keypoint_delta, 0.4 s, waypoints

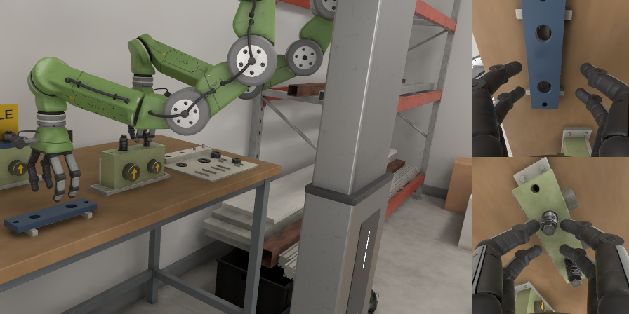R -261 290 1268, 0 100 0, 53 0 -85, 24, tips 19 -20 146, 18 20 147, -18 19 146, -18 -19 146. L -392 358 942, 0 100 0, -82 0 57, 70, tips 18 44 147, 18 -42 147, -18 -42 147, -18 43 147. Base. Camera 426, 2 25 97, 100 -9 0

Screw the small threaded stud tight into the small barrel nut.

R514500492475500468525500532t500500500i500501500m500500500r500500500 L500500500497500502505499496t500500500i500500500m500500500r500500500 B500500500
